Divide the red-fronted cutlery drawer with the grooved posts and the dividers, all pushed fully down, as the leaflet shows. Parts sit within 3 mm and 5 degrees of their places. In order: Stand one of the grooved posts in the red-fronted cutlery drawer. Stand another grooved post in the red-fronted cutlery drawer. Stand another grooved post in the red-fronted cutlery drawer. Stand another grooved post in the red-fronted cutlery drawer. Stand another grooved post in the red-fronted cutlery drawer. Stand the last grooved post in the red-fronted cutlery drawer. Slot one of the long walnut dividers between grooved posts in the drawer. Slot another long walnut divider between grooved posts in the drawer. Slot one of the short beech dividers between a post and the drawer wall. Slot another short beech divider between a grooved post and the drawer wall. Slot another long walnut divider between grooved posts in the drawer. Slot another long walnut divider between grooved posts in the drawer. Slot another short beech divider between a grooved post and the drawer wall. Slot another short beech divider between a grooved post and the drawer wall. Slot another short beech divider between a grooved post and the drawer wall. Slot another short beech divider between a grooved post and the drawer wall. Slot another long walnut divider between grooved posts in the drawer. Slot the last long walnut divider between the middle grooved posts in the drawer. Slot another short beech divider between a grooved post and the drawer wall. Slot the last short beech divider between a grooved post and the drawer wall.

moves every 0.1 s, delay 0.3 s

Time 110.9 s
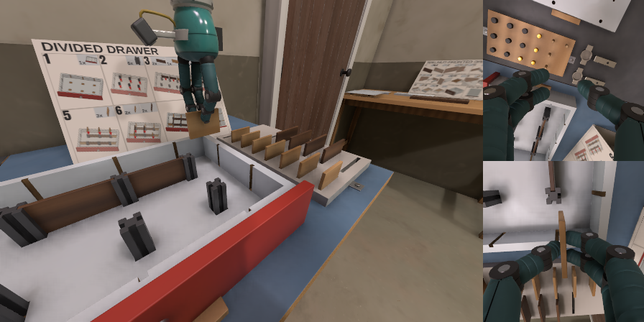C530 R483519322497600503437495578000t500491644i512508646m488508646e558450316 L386489237500600500419500559031t500525645i512477647m488477647e384438163 E470530

hold
hold
hold
R501502500
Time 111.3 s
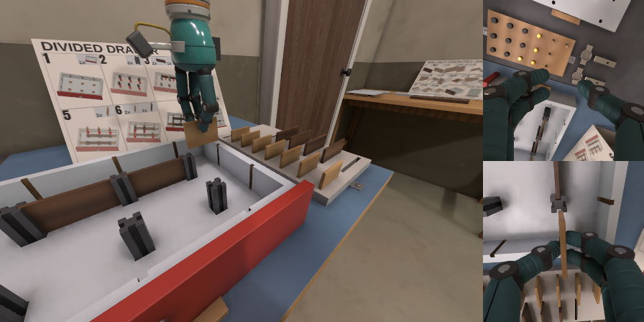C530 R483522320497600504437495578000t500491644i512508646m488508646e557451316 L386489237500600500419500559031t500525645i512477647m488477647e384438163 E470530

R501503500
R501503500
R501503500
R500503500
R500502500
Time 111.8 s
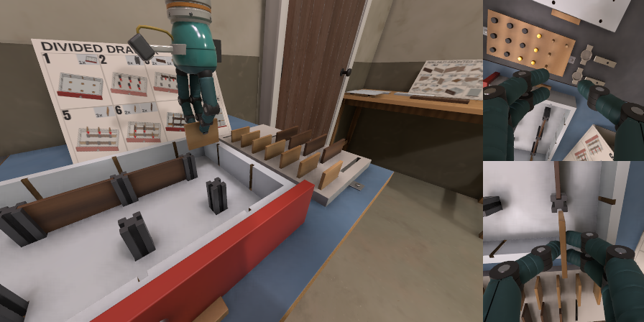C530 R483522320497600504437495578000t500491644i512508646m488508646e558451316 L386489237500600500419500559031t500525645i512477647m488477647e384438163 E470530

R500502500
R500503500
hold
R500502500
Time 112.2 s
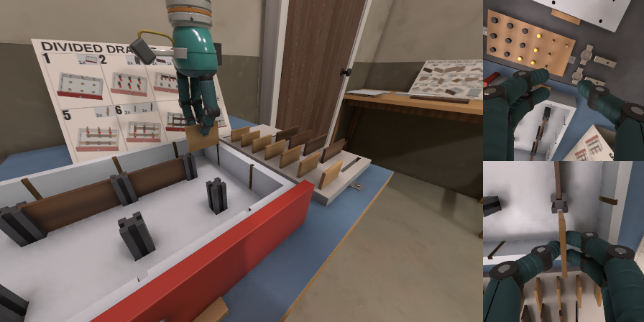C530 R483523320497600504437495577000t500491644i512508646m488508646e558452316 L386489237500600500419500559031t500525645i512477647m488477647e384438163 E470530

R500502500
R500503500
R500503500
hold
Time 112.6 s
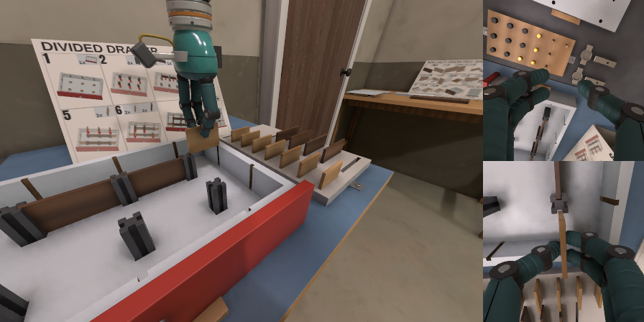C530 R483524320497600504437495578000t500491644i512508646m488508646e558452316 L387489237500600500419500559031t500525645i512477647m488477647e384438163 E470530

hold
hold
R500507499
R500515499
R500519500
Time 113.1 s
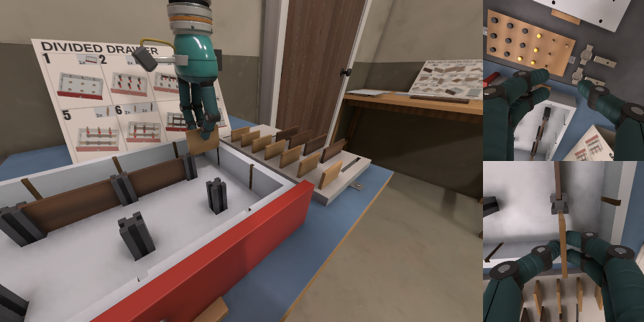C530 R483525320497600504437495578000t500491644i512508646m488508646e557453317 L387489237500600500419500559031t500525645i512477647m488477647e384438163 E470530

R500519500
R500517500
R500513500
R500509500
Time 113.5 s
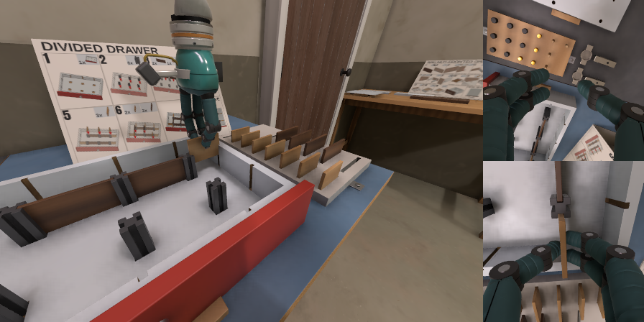C530 R483530320497600504437495578000t500491644i512508646m488508646e557455317 L386489237500600500419500559031t500525645i512477647m488477647e384438163 E470530

R500506500
R500503500
R500502500
hold
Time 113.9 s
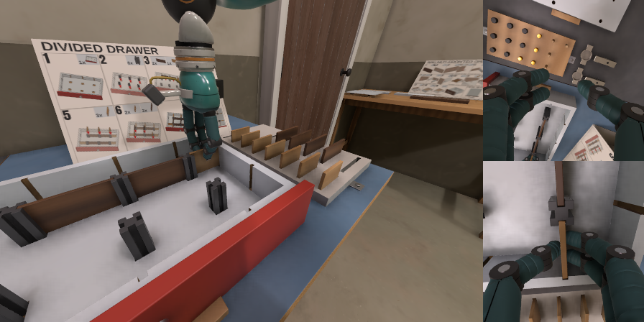C530 R483536320497600504437495578000t500491644i512508646m488508646e556459317 L387489237500600500419500559031t500525645i512477647m488477647e384438163 E470530

hold
R500501500t500510495i500491496m500491496
Rt500499500i500499500m500499500
R500500500t500499500i500501500m500501500
Rt500498500i500503500m500503500
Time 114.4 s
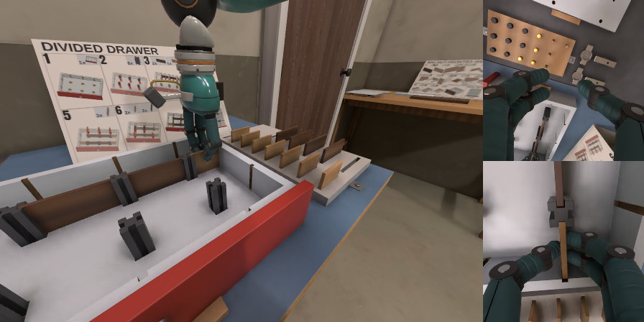C530 R483537320497600504437495578000t500491644i512508646m488508646e556459317 L386489237500600500419500559031t500525645i512477647m488477647e384438163 E470530

Rt500497500i500504500m500504500
hold
Ri500503500m500503500
R500498500i500503500m500503500
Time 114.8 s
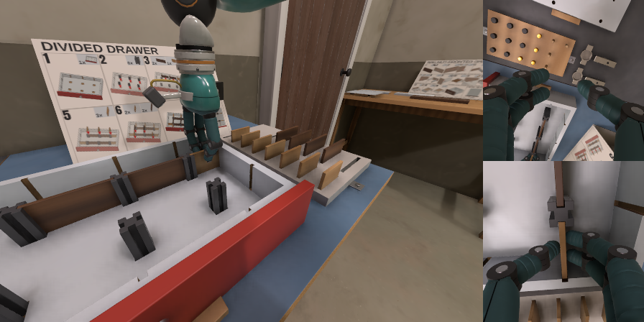C530 R483537320497600504437495578005t500488645i512510646m488510646e556459317 L386489237500600500419500559031t500525645i512477647m488477647e384438163 E470530

R500491500t500499500e501492499
R501482501e502487499
R504477508t500499501
R508478517499500499500t500498501i500501500m500502500
